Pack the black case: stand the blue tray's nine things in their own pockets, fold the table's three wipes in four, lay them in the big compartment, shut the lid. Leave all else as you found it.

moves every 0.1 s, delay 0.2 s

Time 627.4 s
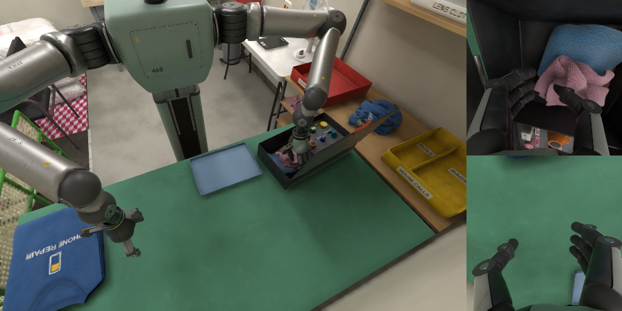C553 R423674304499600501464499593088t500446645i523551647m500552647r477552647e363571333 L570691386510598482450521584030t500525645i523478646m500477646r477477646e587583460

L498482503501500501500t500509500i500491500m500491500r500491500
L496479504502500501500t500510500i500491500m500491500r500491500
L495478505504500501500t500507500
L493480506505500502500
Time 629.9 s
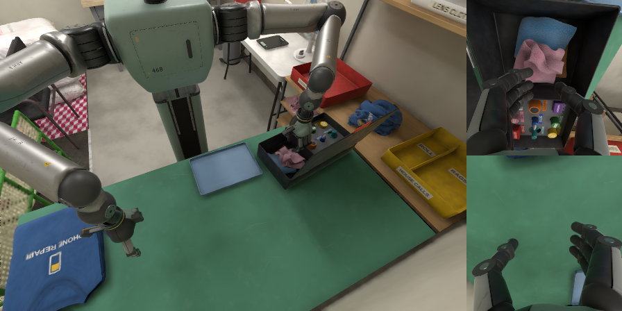C553 R423674304499600501464499593088t500446645i523551647m500552647r477552647e363571333 L568677402500600501449499586036t500527645i523473647m500474647r477474647e586579467

L507518508t500498500i500503500m500502500r500502500
L504519506t500498500i500502500r500501500
L502519503t500495499i500503500m500503500r500503500
L501519501t500500501i500501500m500501500r500501500
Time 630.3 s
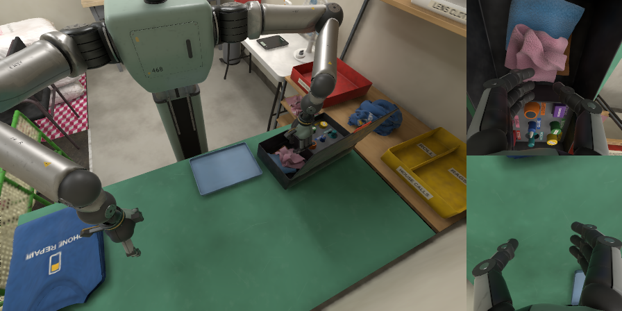C553 R423674304499600501464499593088t500446645i523551647m500552647r477552647e363571333 L571684405500600501449499586030t500524644i523476646m500476646r477477646e586581469

L501517501t500497500i500502500m500502500r500502500
L500513502t500502501i500500501m500500501r500500501
L499508502
L499503501
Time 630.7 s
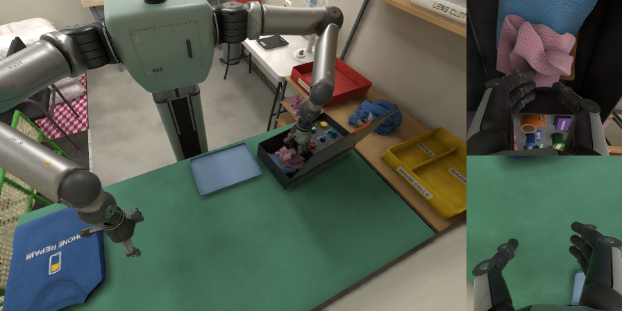C553 R423674304499600501464499593088t500446645i523551647m500552647r477552647e364571333 L572692405500600501449499586026t500522645i523478646m500478646r477478646e586583467

hold
Li500500499m500500499
hold
L499499500
L498499499
L495498498
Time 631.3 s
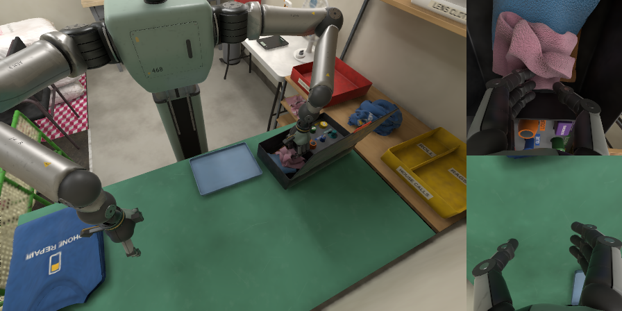C553 R423674304499600501464499593088t500446645i523551647m500552647r477552647e363571333 L572694406500600500449500586028t500523645i523478646m500478646r477478647e586583466

L493498497
L492498497
L491498496
L490498496
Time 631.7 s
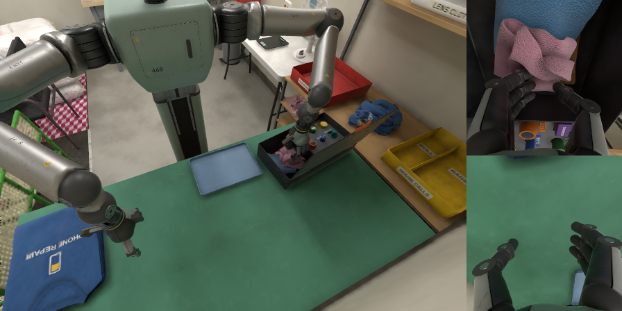C553 R423674304499600501464499593088t500446645i523551647m500552647r477552647e363571333 L571693404500600500449500586028t500523645i523478646m500478646r477478647e586583465

L491498496
L491498496
L491498496
L491498496
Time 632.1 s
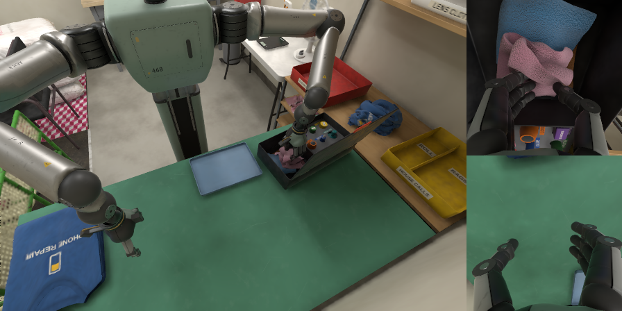C553 R423674304499600501464499593088t500446645i523551647m500552647r477552647e364571333 L567693402500600500449500586028t500523645i523478646m500478646r477478647e587584461

L491498496e500497489
L491497496
L491497496
L491498497
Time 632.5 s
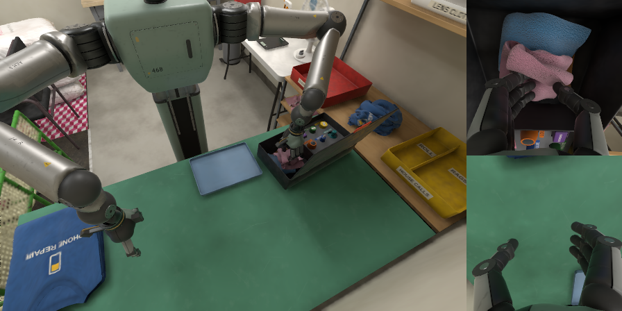C553 R423674304499600501464499593088t500446645i523551647m500552647r477552647e364571333 L563692400500600500449500586028t500523645i523478646m500478646r477478647e587583459

L491498497
L492498498
L494498498
L496498499
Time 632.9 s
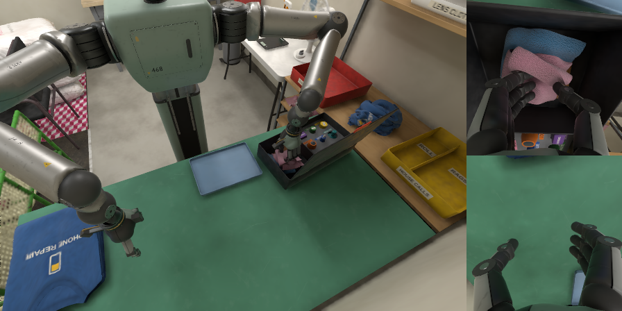C553 R423674304499600501464499593088t500446645i523551647m500552647r477552647e364571333 L560692398500600500449500586028t500523645i523478646m500478646r477478647e587583455

hold
hold
L499499500
hold
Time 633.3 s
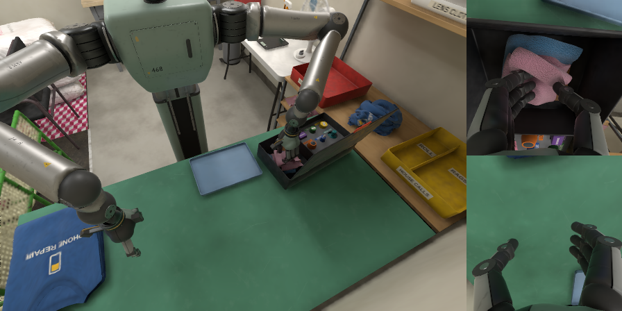C553 R423674304499600501464499593088t500446645i523551647m500552647r477552647e364571333 L558691397500600500449500586028t500523645i523478646m500478646r477478647e587583454

hold
L498498500
L496497499
L494496498499500500500
L492495497
L492494497
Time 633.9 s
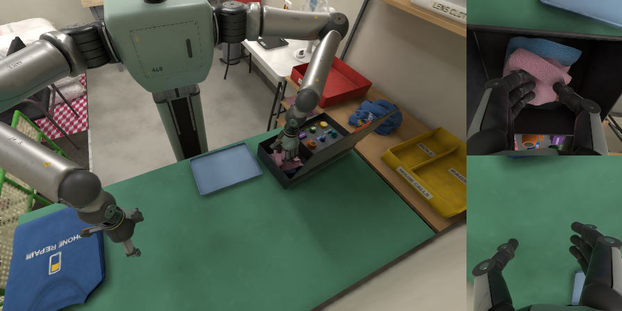C553 R423674304499600501464499593088t500446645i523551647m500552647r477552647e364571333 L557690396500600500449500586028t500523645i523478646m500478646r477478647e587583453

L492494497
L492494498
L493494498
L493494498
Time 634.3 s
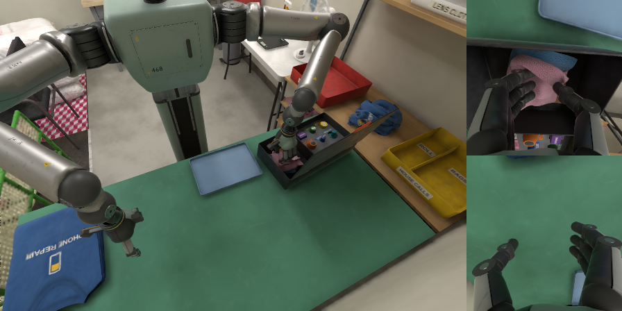C553 R423674304499600501464499593088t500446645i523551647m500552647r477552647e364571333 L554688395500600500449500586028t500523645i523478646m500478646r477478647e586582451

L494494498
L495496498
L497497499
L498498500
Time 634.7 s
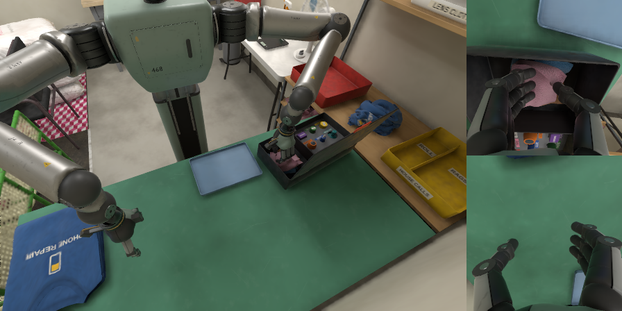C553 R423674304499600501464499593088t500446645i523551647m500552647r477552647e364571333 L552686394500600500449500586028t500523645i523478646m500478646r477478647e586582449

hold
hold
hold
L500493501t500504500i500497500m500497500r500497499
L502486502t500507500i500493500m500493500r500493499
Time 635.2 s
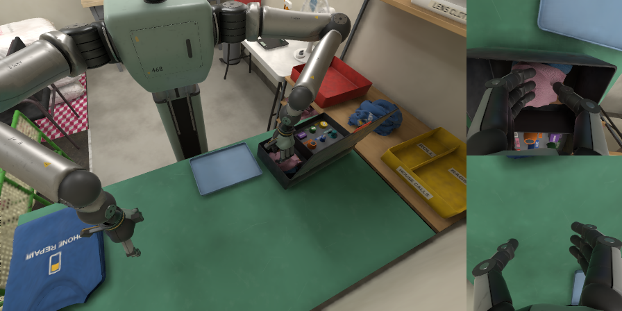C553 R423674304499600501464499593088t500446645i523551647m500552647r477552647e364571333 L551686393500600500449500586028t500523645i523478646m500478646r477478647e586581449

L504480503t500510500i500490500m500490500r500490499
Re503501499 L506477504t500512500i500488500m500488500r500488500e501489507
L509476504t500511500i500489500m500489500r500489500
L511477504i500493500m500493500
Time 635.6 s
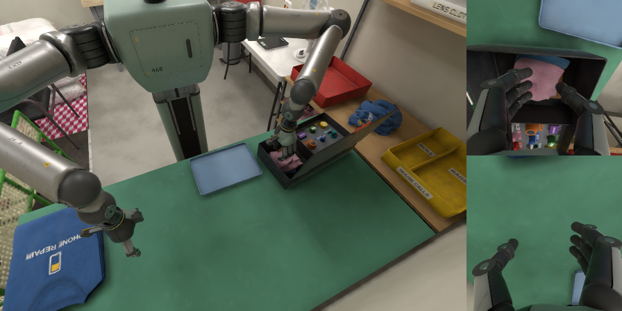C553 R423674304499600501464499593088t500446645i523551647m500552647r477552647e363571333 L552679394500600499449500586042t500530645i523471646m500471646r477471646e587580451

L512477504
L512477503
L509482503501499500500
L506487503
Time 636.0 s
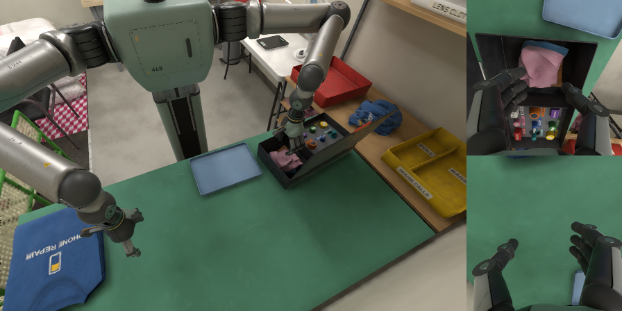C553 R423674304499600501464499593088t500446645i523551647m500552647r477552647e364571333 L557669396500600499449501586058t500539645i523463646m500463646r477462646e587576458

hold
L500498501
hold
hold
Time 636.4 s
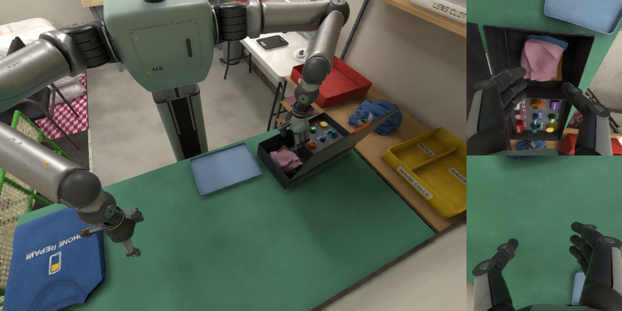C553 R423674304499600501464499593088t500446645i523551647m500552647r477552647e364571333 L560665397500600500449500586059t500539645i523462646m500462646r477462646e587575461

L501505500t500496500i500503500m500503500r500503500
L503511498t500495500i500505500m500505500r500505500
L504516496500501499500t500495500
L504519495t500495500i500505500m500505500r500505500
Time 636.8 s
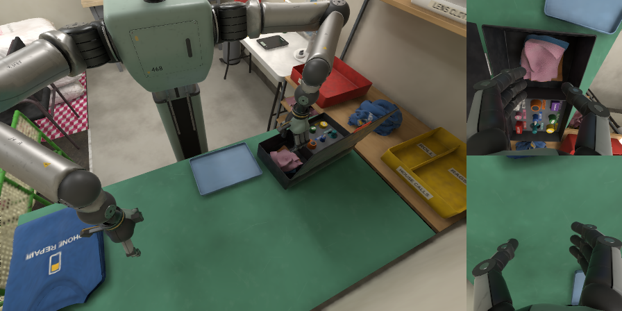C553 R423674304499600501464499593088t500446645i523551647m500552647r477552647e364571333 L560667396500600500449500586057t500538645i523463646m500463646r477463646e587576461

L505521495t500497499i500501500m500501500r500501500
L505521496t500493499i500503500m500503500r500503500
L503517498t500499500i500501500m500501500r500502500
L502510498t500497500i500502500m500502500
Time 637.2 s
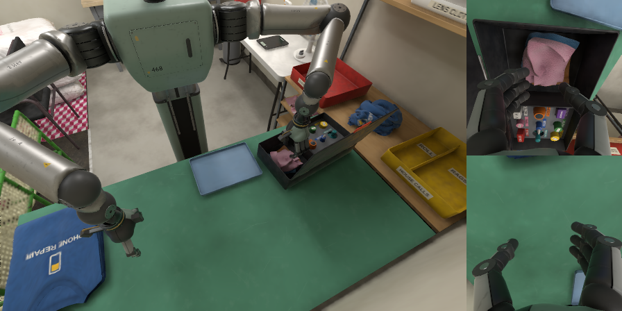C553 R423674304499600501464499593088t500446645i523551647m500552647r477552647e364571333 L563676394500600501449500586048t500533645i523468646m500468646r477467646e587578457

L501504499t500502500i500501500m500501500
hold
Lt500502500
hold
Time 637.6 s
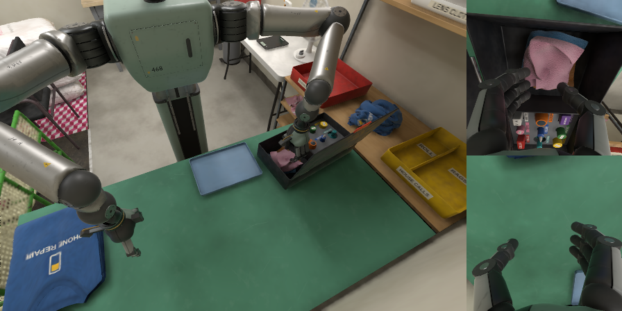C553 R423674304499600501464499593088t500446645i523551647m500552647r477552647e363571333 L564680393500600500449500586045t500532645i523469646m500469646r477469646e587579455

L499500501
L498502500
L498505499
L499508499
L499510499
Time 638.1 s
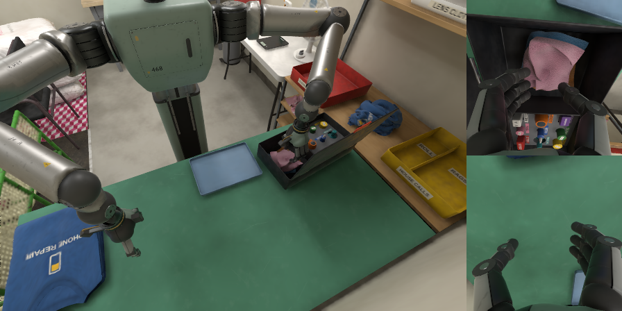C553 R423674304499600501464499593088t500446645i523551647m500552647r477552647e363571333 L564681393500600500449500586046t500533645i523469646m500469646r477469646e587579455

L498511498e500501491
L498511497e499500490
L498510497
L498510498
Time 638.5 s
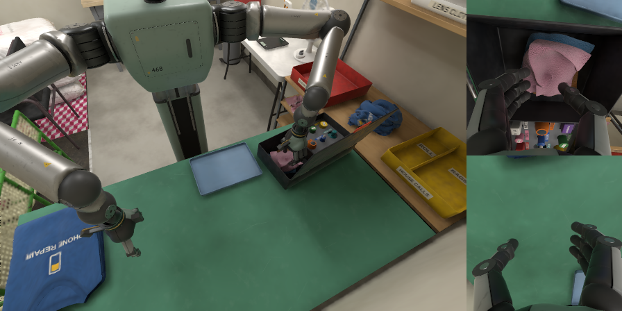C553 R423674304499600501464499593088t500446645i523551647m500552647r477552647e363571333 L563686392500600500449500586046t500533645i523469646m500469646r477469646e587580452

L499508499
L499506500
hold
L499500500
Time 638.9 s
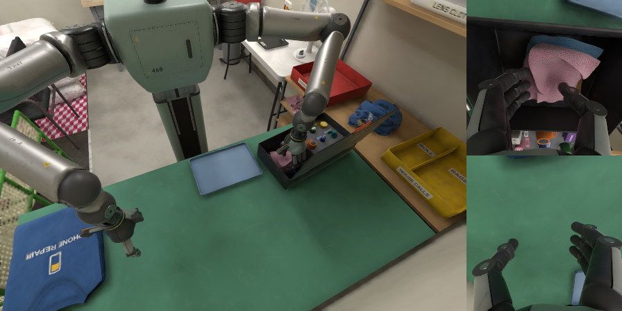C553 R423674304499600501464499593088t500446645i523551647m500552647r477552647e363571333 L563690390500600500449500586046t500533645i523469646m500469646r477469646e586582449

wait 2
Lt500499500i500501500m500501500r500501500
Lt500496500i500505500m500505500r500505500
hold
Lt500496500i500505500m500505500r500505500
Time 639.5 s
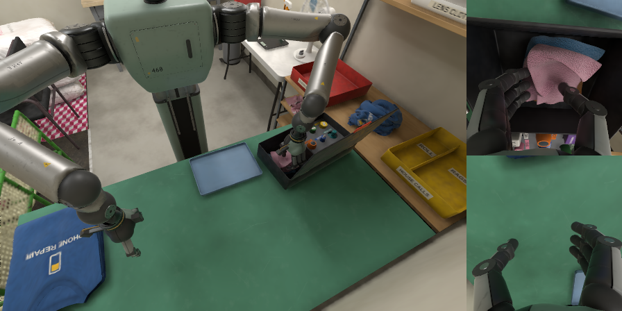C553 R423674304499600501464499593088t500446645i523551647m500552647r477552647e363571333 L563691390500600500449500586045t500532645i523470646m500470646r477469646e586582449

Lt500496500i500505500m500505500r500504500
Lt500496500i500505500m500505500r500504500
Lt500496500i500505500m500505500r500504500
Lt500496500i500505500m500505500r500504500
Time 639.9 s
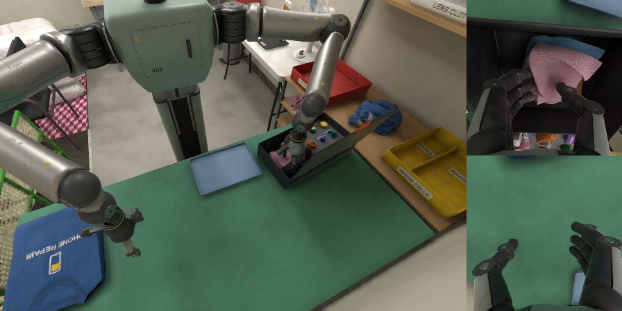C553 R423674304499600501464499593088t500446645i523551647m500552647r477552647e363571333 L563691390500600500449500586035t500528645i523476646m500476646r477475646e586582449

Lt500496500i500505500m500504500r500504500
Lt500496500i500505500m500504500r500504500
Lt500496500i500505500m500504500r500504500
Lt500496500i500505500m500504500r500504500
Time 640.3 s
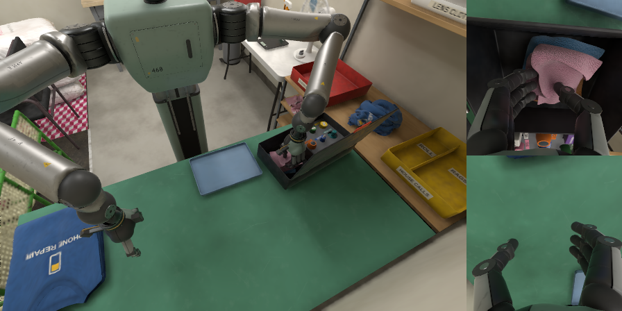C553 R423674304499600501464499593088t500446645i523551647m500552647r477552647e363571333 L563691390500600500449500586025t500524644i523481646m500481646r477480646e586582449

Lt500496500i500505500m500504500r500504500
Lt500496500i500505500m500505500r500504500
Lt500496500i500505500r500504500
Lt500496500i500505500m500505500r500504500
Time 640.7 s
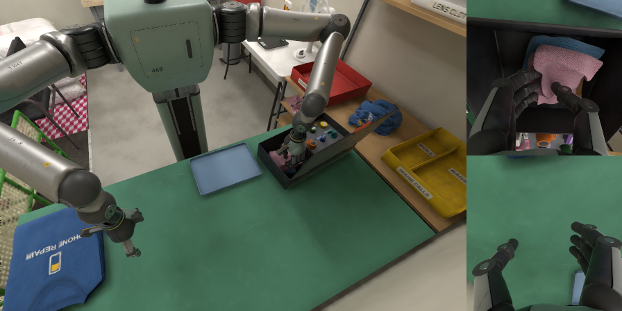C553 R423674304499600501464499593088t500446645i523551647m500552647r477552647e363571333 L563691390500600500449500586017t500520644i523486647m500485646r477484646e586582449

Lt500496500i500505500m500505500r500504500
Lt500496500i500505500m500505500r500504500
Lt500496500i500506500m500505500r500504500
Lt500496500i500506499m500505500r500504500
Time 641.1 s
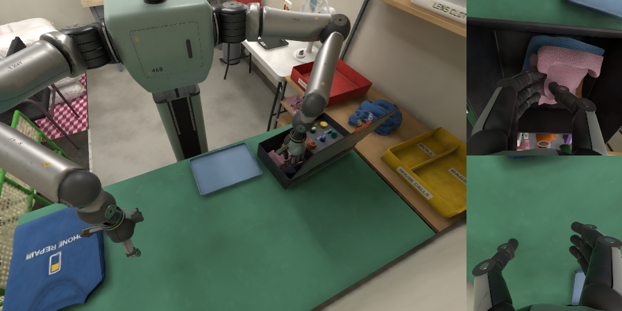C553 R423674304499600501464499593088t500446645i523551647m500552647r477552647e363571333 L563691390500600500449500586007t500515644i523492647m500491647r477488646e586582449

Lt500496500i500506499m500505500r500504500
Lt500496500i500505500m500505500r500504500
Lt500495500m500506499r500505500
Lt500494500r500505500
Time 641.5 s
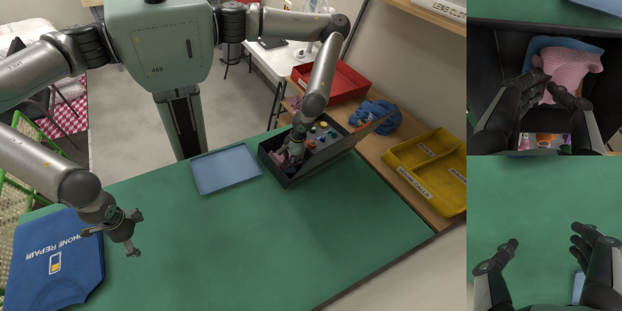C553 R423674304499600501464499593088t500446645i523551647m500552647r477552647e363571333 L563691390500600500449500586001t500513645i523498646m500495647r477493646e586582449

Lt500498499m500503498r500505500
Lt500496498i500502499m500505498r500501500
Lt500492496i500503498m500508497r500501499
Lt500489495i500505497m500509496r500502498
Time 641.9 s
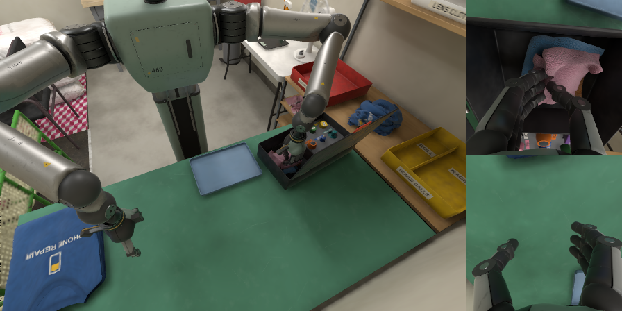C553 R423674304499600501464499593088t500446645i523551647m500552647r477552647e363571333 L563691390500600500449500586000t500512646i523499647m500494648r477498647e586582449

Lt500488495r500503498
hold
hold
hold
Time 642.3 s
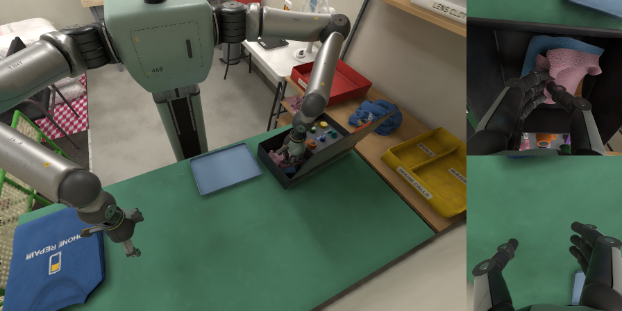C553 R423674304499600501464499593088t500446645i523551647m500552647r477552647e363571333 L563691390500600500449500586000t500511645i523503645m500494648r477500645e586582449

L501499501
L503499502
L505498502
L506498502
L506499502
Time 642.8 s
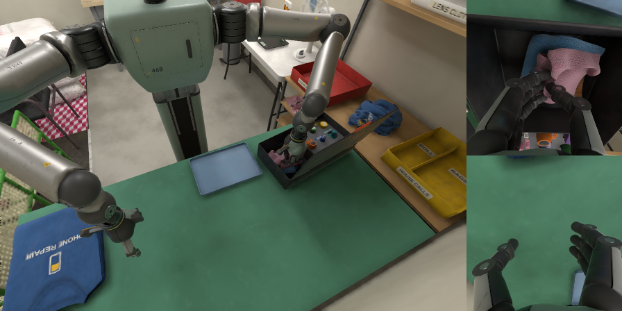C553 R423674304499600501464499593088t500446645i523551647m500552647r477552647e363571333 L564691390500600500449500586000t500511645i523503645m500494648r477500645e586582450

L506499502499500501500
L506499502
L506499503500500500500m500511496
L505499502
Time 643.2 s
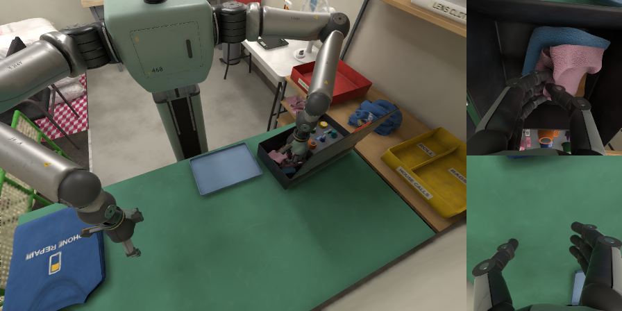C553 R423674304499600501464499593088t500446645i523551647m500552647r477552647e363571333 L567690391499600499449500586000t500510645i523503645m500493648r477501645e587582453

L505498502
L504498502
L502499501
hold
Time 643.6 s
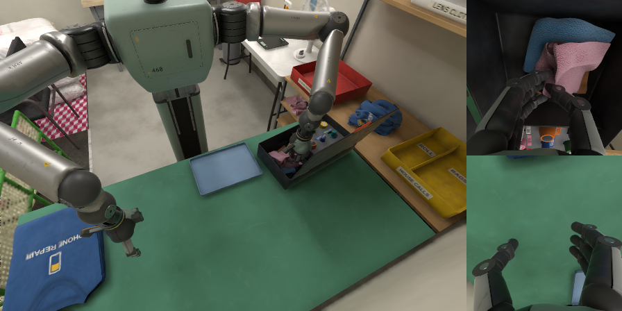C553 R423674304499600501464499593088t500446645i523551647m500552647r477552647e363571333 L569690392500600500449500586000t500510645i523504645m500493648r477501645e587582453

hold
L499499501
hold
hold
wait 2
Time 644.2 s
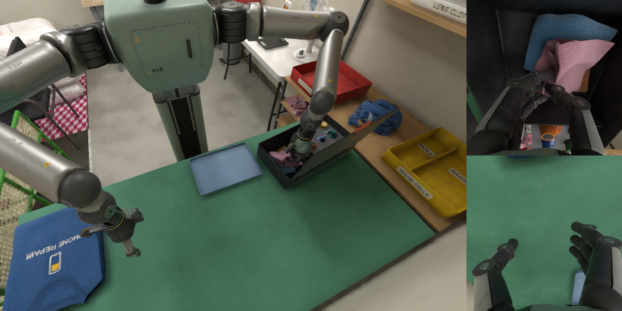C553 R423674304499600501464499593088t500446645i523551647m500552647r477552647e363571333 L570690392500600500449500586000t500509645i523504644m500493649r477501645e587582454

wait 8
Lt500493497i500498501m500509496r500498501
L500499500499500499500t500501499i500489502m500500498r500490502
L501500500498500499500t500510500i500482502m500490498r500482502
L502500500498500499500t500514500i500478501m500488498r500482501
L502499499498500498500t500514501i500483501m500487499r500486501
L501499499498500498500t500508500
L501500499498499499500m500496500r500496500
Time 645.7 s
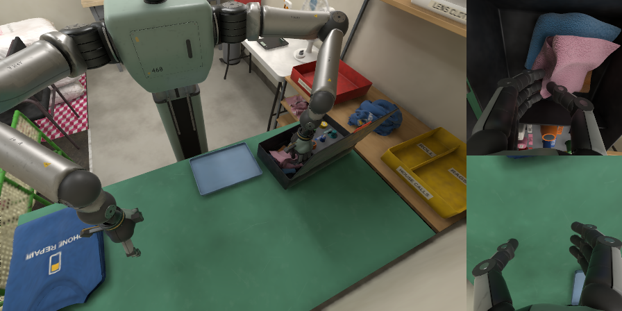C553 R423674304499600501464499593088t500446645i523551647m500552647r477552647e363571333 L571690392501600498449502586011t500515645i523490646m500487647r477487646e587582455

L501500500498499499500t500501500m500499500
L501499499498500499500
L501499499498501499500
L501499498497500498500
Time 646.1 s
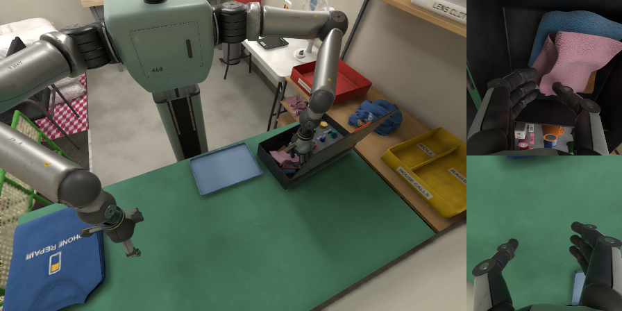C553 R423674304499600501464499593088t500446645i523551647m500552647r477552647e363571333 L572691391503600495449506586026t500523645i523479647m500479647r477479647e587582456

hold
L500499499498500499500
L501499498498500499500
L501499498498500499500
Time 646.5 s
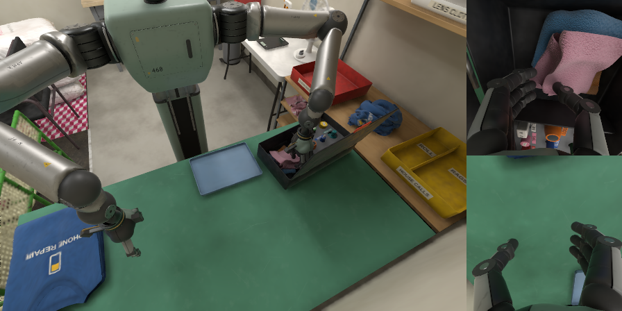C553 R423674304499600501464499593088t500446645i523551647m500552647r477552647e363571333 L572691390505600492449510585027t500523645i523479647m500479647r477479646e587583457

L501499498498500499500
L500499499497500499500
L500499499497500498500
L500499499
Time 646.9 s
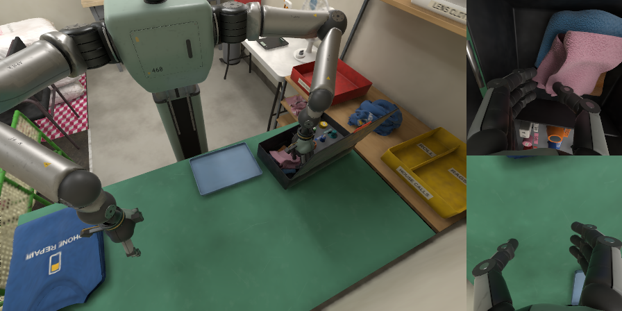C553 R423674304499600501464499593088t500446645i523551647m500552647r477552647e363571333 L573691389507599489449513585027t500523645i523479647m500479647r477479646e587583458

L500499499499500499500
L500499499
L500499500499500500500
hold
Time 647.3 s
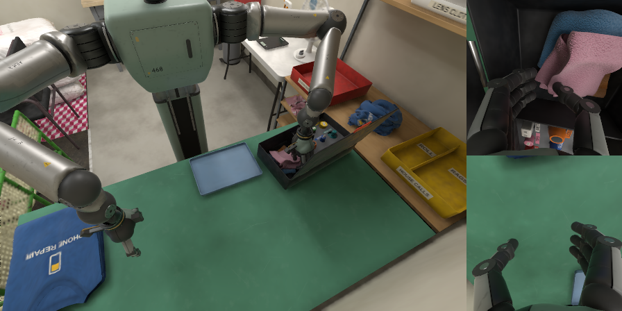C553 R423674304499600501464499593088t500446645i523551647m500552647r477552647e363571333 L574690388509599486449516585027t500523645i523479647m500479647r477479646e587583459

hold
hold
L498493500t500503500i500496500m500497500r500496500
L497487501t500507500i500493500m500493500r500493500
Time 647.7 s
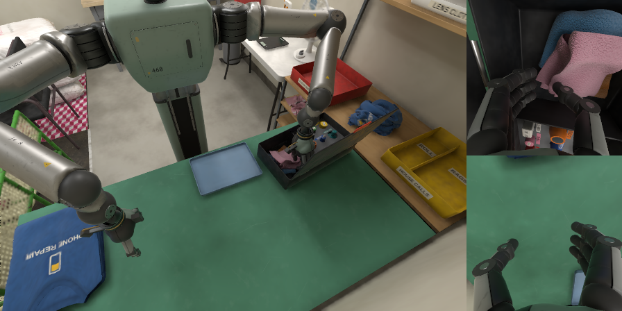C553 R423674304499600501464499593088t500446645i523551647m500552647r477552647e363571333 L574690388509599485449517585027t500523645i523479647m500479647r477479646e587583460

L496481502500501499500t500510500i500490500m500490500r500490500
L494477503t500512500i500488500m500488500r500489500
L492477504501500501500t500510500i500490500r500491500
Re503501499 L490479506504500502500m500494500r500494500e500491496
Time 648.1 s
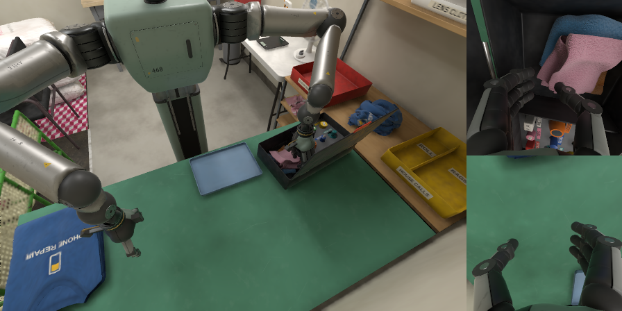C553 R423674304499600501464499593088t500446645i523551647m500552647r477552647e363571333 L573686388509598485450517585037t500528645i523474647m500473647r477473647e587582462

L488480508505500502500
L486480509505500502500
L486481510505500503500
L486481510505500503500
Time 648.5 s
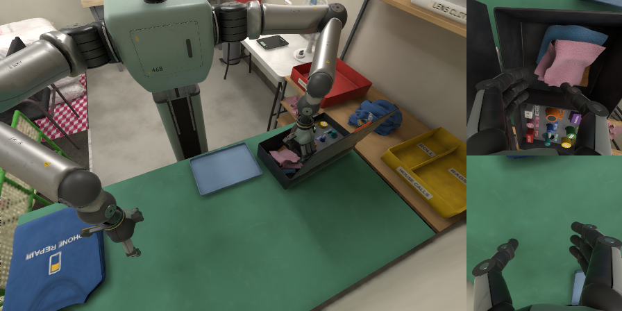C553 R423674304499600501464499593088t500446645i523551647m500552647r477552647e363571333 L569676390507599489450513586054t500537645i523464647m500465647r477465647e587579462

L487483509505500503500
L488484507505500502500
L491488506504500501500
L494492504502500501500
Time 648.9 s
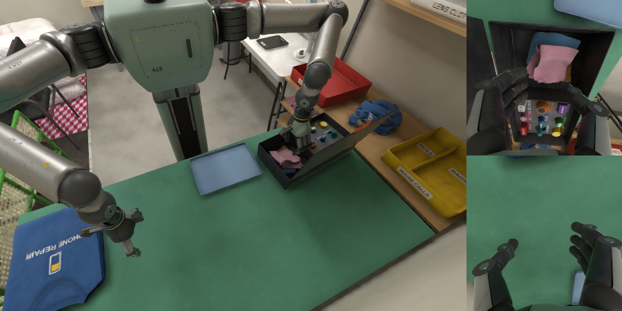C553 R423674304499600501464499593088t500446645i523551647m500552647r477552647e363571333 L563668394502600496450505586056t500537645i523464647m500464647r477465647e587577462

L497496503
hold
L499499501
hold
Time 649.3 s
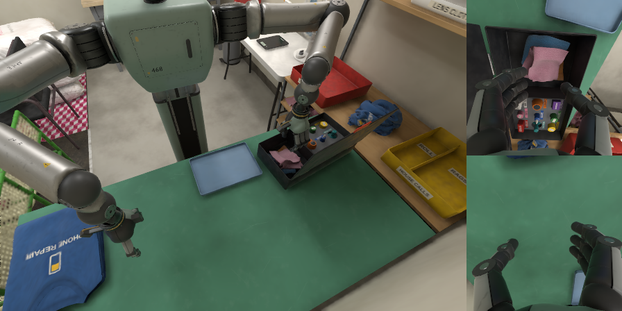C553 R423674304499600501464499593088t500446645i523551647m500552647r477552647e363571333 L560665396501600499450501586056t500537645i523464647m500464647r477464647e587576461

hold
R499496501e502496499 L499495500e499494497
R499490501e502490499 L499489501e500488496
R500483501e502484499 L499483501e500482497
R499478501e502479499 L499478501e500478497
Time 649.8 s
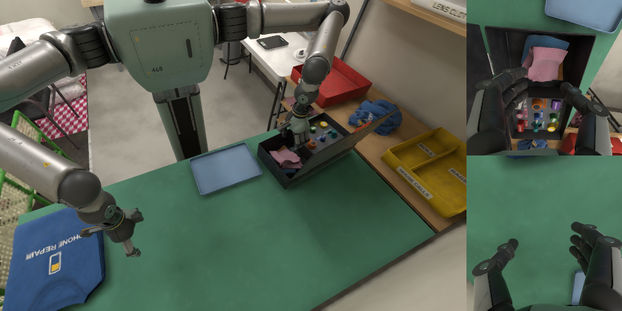C553 R423673304499600501464499593088t500446645i523551647m500552647r477552647e363569333 L560664396501600499450501586056t500537645i523464647m500464647r477464647e587573460

R499473501e501476500 L499473501e500476498
R499471501e501475500 L499471501e500476498
R499475501e501477500 L499475501e500477498
R499480501e502481499 L499480501e500480497
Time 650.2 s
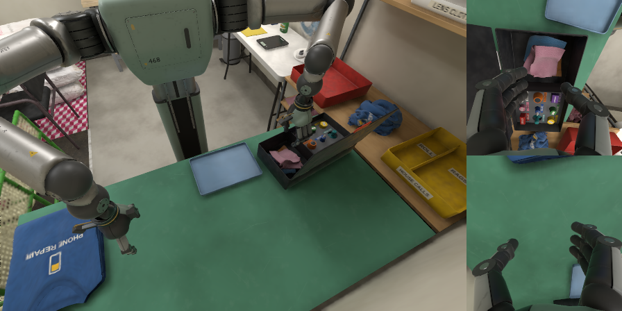C553 R423664304499600501464499593088t500446645i523551647m500552647r477552647e363561334 L560655396501600499450501586056t500537645i523464647m500464647r477464647e587566461

R499480501e502481499 L500480501e500480497
R500477500e502479499 L500478501e500478497
R499477501e502478499 L499477501e500477497
R499478501e502479499 L499477502e500478497
